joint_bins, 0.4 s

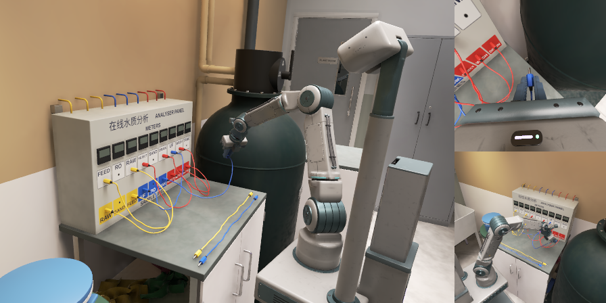R joints 45 19 32 103 -34 29 34, 620 -204 177, 52 -26 -81, -43 -90 1, 14. Torso joints 446. Base. Camera -225 942 605, 57 -77 -28, -79 -61 7

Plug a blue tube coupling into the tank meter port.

153 155 170 91 154 145 43 0 128 128 128 128
